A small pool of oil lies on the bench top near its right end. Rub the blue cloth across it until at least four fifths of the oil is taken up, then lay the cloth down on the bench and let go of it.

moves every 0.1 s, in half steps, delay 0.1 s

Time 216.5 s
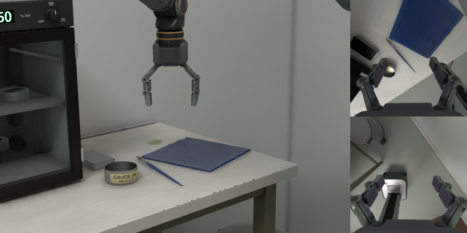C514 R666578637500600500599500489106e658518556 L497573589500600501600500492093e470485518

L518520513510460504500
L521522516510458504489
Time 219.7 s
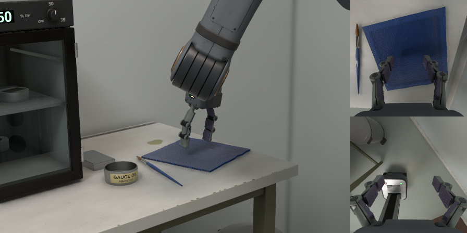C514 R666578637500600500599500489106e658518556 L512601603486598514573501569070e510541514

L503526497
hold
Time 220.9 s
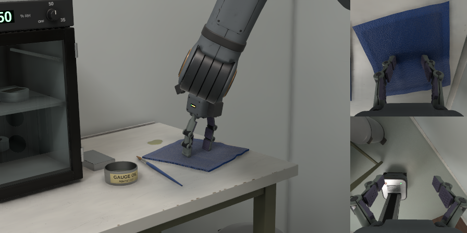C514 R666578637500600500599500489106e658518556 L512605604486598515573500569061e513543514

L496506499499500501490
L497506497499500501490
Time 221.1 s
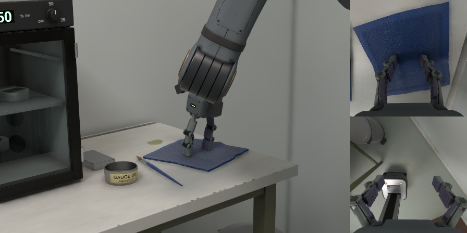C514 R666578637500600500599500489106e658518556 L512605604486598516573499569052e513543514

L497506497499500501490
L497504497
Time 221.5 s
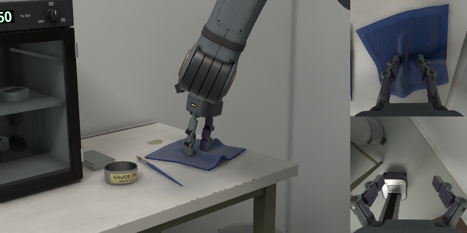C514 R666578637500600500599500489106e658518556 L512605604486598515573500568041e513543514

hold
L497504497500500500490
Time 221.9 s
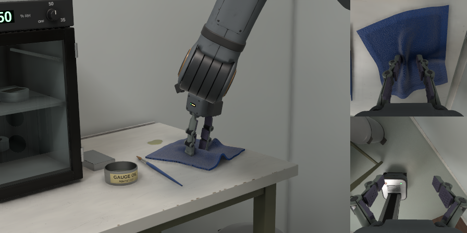C514 R666578637500600500599500490106e658518556 L512605604486598516573500568032e513543514

L496504499499500501490
L496504499499500501490
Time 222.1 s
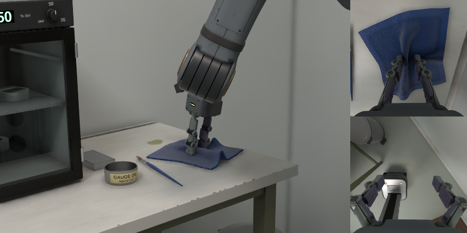C514 R666578637500600500599500490106e658518556 L512605604486598516573500568024e513542514

L497504500500500500490
L497504500500500500491
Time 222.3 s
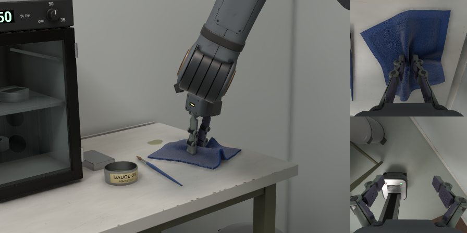C514 R666578637500600500599500490106e658518556 L512605604485598515573500568015e513542514

L499504499500500500494
hold
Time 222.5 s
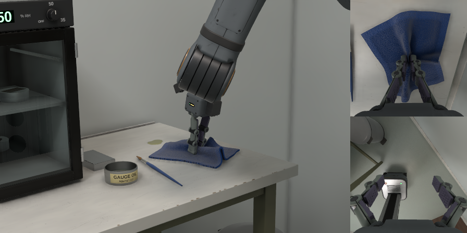C514 R666578637500600500599500490106e658518556 L511605604486598515573500568008e513542514

hold
hold
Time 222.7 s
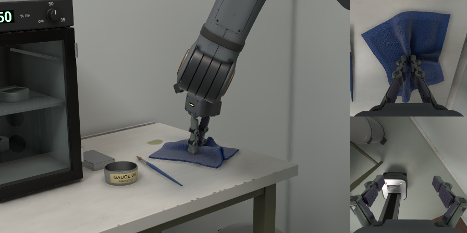C514 R666578637500600500599500489106e658518556 L511605604486598515573500568007e513542515

L493496504
L484488513499498499500
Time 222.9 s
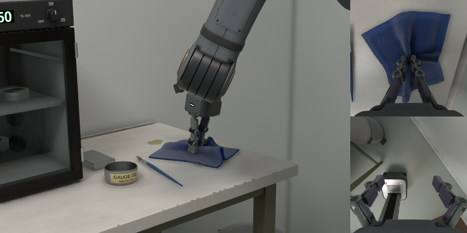C514 R666578637500600500599500489106e658518556 L511605604486598515573500568007e513542515

L469478531
L455472548
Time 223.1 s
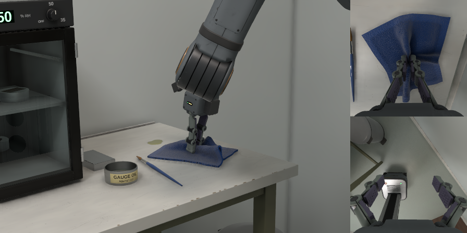C514 R666578637500600500599500489106e658518556 L510604606486598515573500569007e512542516

L443476559
L439486563
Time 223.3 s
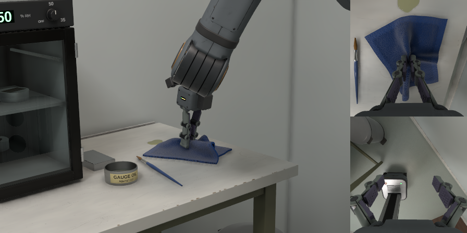C514 R666578637500600500599500489106e658518556 L505602611486598514572500569007e510541520

L439502563501500501500
L443514559
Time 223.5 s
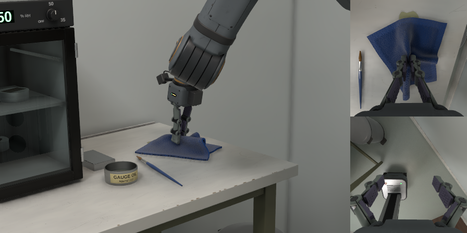C514 R666578637500600500599500489106e658518556 L500601617487598514572500569007e509538526

L455520545
L466520531
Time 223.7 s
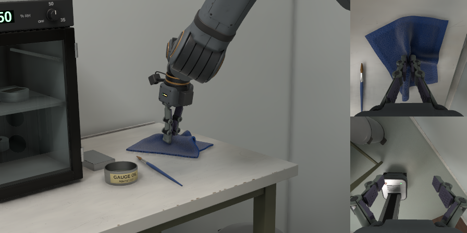C514 R666578637500600500599500489106e658518556 L494603622486598514572500569007e510537532

L466514517
L458506511
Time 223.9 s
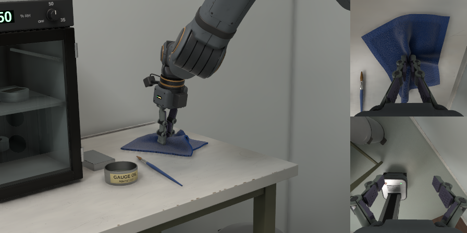C514 R666578637500600500599500489106e658518556 L491605625486598514572500569007e511535536

L446504522
L445504541
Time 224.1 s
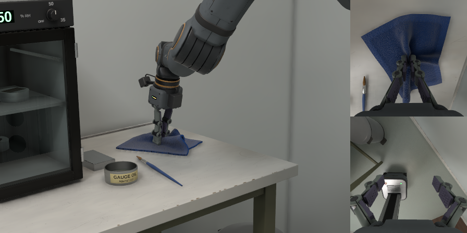C514 R666578637500600500599500489106e658518556 L487605626486598515572500569007e510534539

L459504555
L483504551
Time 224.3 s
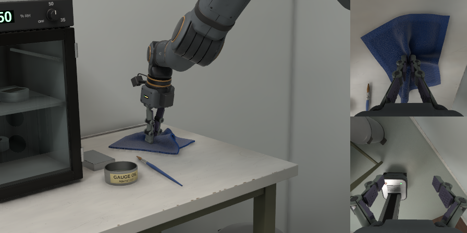C514 R666578637500600500599500489106e658518556 L482605631486598515572500569007e510530544

L515504533
L541504507
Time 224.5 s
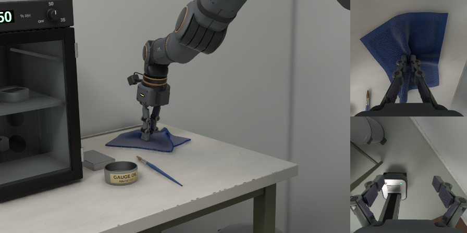C514 R666578637500600500599500490106e658518556 L481605636486598515572500569007e512526552

L555504476
L558504451
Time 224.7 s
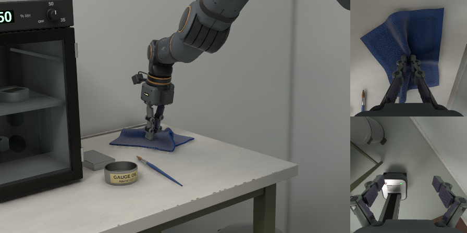C514 R666578637500600500599500490106e658518556 L484605636486598515572500569007e514525553

L544504437
L523504438
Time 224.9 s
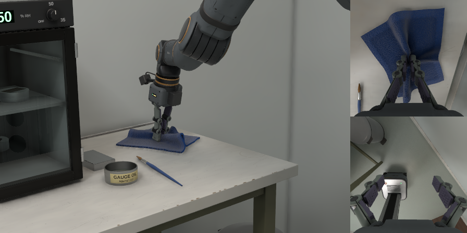C514 R666578637500600500599500489106e658518556 L489605632485598515572500569007e514530547

L493504462
L472504491
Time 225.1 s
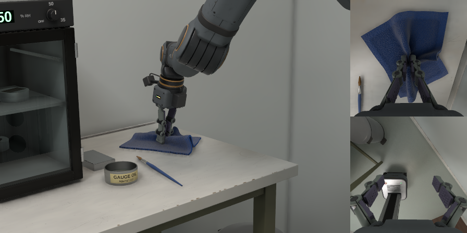C514 R666578637500600500599500489106e658518556 L491605627485598516572500569007e512534540

L453504524
L448504544
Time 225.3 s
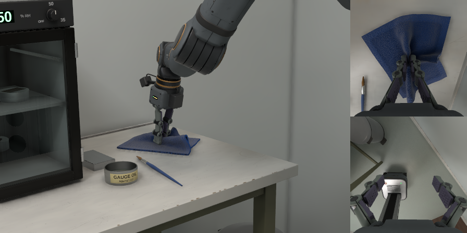C514 R666578637500600500599500489106e658518556 L488605627486598515572500569007e511534539

L457504551
L476504544
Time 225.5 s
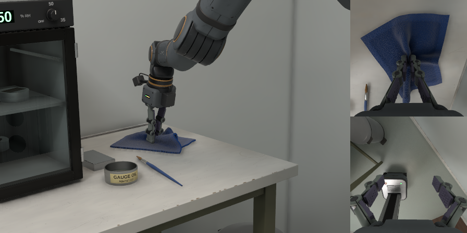C514 R666578637500600500599500490106e658518556 L483605632486598515572500569007e511530545

L507504521
L530504496
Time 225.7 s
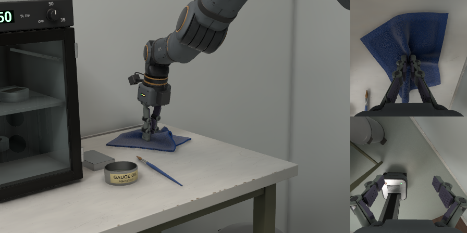C514 R666578637500600500599500490106e658518556 L481605636486598515572500569007e513525552

L548504469
L555504448
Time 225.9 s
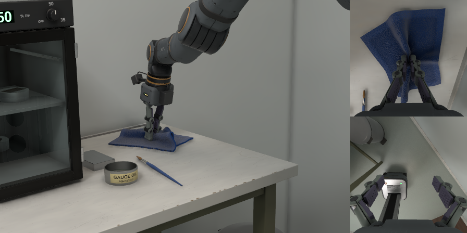C514 R666578637500600500599500490106e658518556 L484605636486598515572500569007e514526552

L547504439
L533504445
